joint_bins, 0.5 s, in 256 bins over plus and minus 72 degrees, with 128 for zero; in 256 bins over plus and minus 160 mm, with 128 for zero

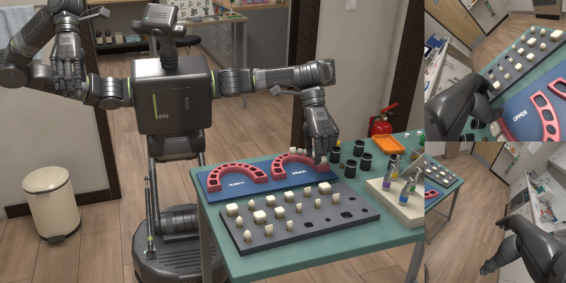R joints 153 58 -81 109 -75 107 -126, 379 -255 287, 0 0 -100, 100 0 0, 96, tips 15 -12 123, 21 106 124, 4 106 125, -13 107 122, -28 104 102. L joints 125 66 -94 100 80 -76 37, 561 354 88, -1 0 -100, -100 -4 1, 18, tips 15 -24 124, 15 -70 126, 6 -44 72, -10 -40 65, -22 -40 58. Torso joints 157. Base. Camera 1396 -35 617, -87 12 -47, 15 99 -4

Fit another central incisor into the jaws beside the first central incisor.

128 128 128 128 128 128 128 255 128 128 128 128 128 128 128 128 128 128 128 128 128 128 128 119 100 126 80 128 139 117 48 128 128 128 128 128 128 128 128 130 128 128 128 128 128 129 128 128 128 128
